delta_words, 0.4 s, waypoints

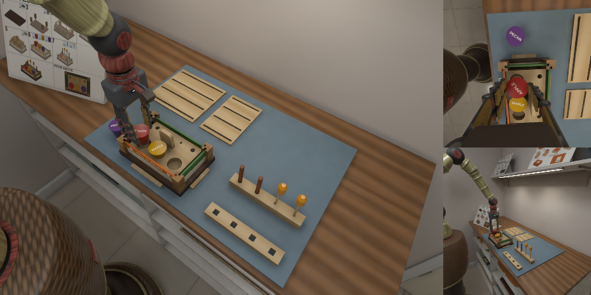R -209 573 499, 0 100 0, 60 0 80, 48. Base. Camera 695, 2 79 61, 100 -3 0

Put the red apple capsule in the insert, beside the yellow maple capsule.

R down 8 near 1 tipaway 0 close 9 B500500500
